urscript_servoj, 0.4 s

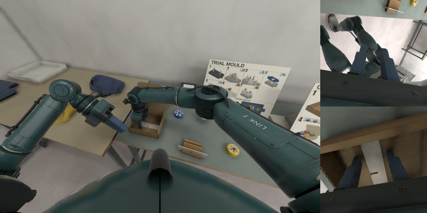R joints 78 -11 -104 53 87 -74 -8, 476 105 20, 0 -1 -100, 96 -27 0, 46. L joints 27 47 -20 123 101 -94 38, 329 142 188, -20 -68 -71, -22 -67 71, 24. Torso joints 405. Base. Head 0 46. Camera 110 0 534, 70 0 -72, 0 -100 0
servoj([1.3625, -0.1953, -1.8150, 0.9298, 1.5247, -1.2930, -0.1455]) # right
rq_move(148) # right
servoj([0.4724, 0.8186, -0.3566, 2.1392, 1.7712, -1.6490, 0.6617]) # left
rq_move(199) # left
set_torso([0.405])
set_base([0.000, 0.000, 0.0000])
set_head([-0.0012, 0.8008])

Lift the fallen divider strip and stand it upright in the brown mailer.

servoj([1.3425, -0.2037, -1.8208, 0.9077, 1.5155, -1.2814, -0.1550]) # right
servoj([0.4727, 0.8180, -0.3569, 2.1367, 1.7714, -1.6496, 0.6602]) # left
